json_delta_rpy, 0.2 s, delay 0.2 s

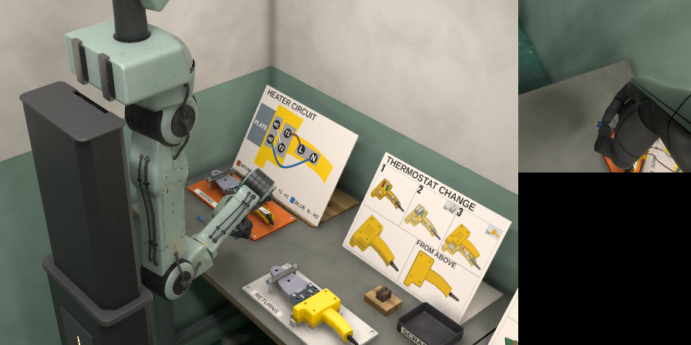R 407 164 75, 33 0 -94, -28 95 -10, 0, tips 23 45 128, 25 66 131, 9 54 76, -14 52 67. Camera -674 -1139 1396, 56 62 -55, 74 -67 -1

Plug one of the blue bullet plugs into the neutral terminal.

{"arm": {"position": {"x": 42.1, "y": 19.9, "z": 4.2}, "rotation": {"roll": 3.7, "pitch": -6.9, "yaw": 1.1}}}
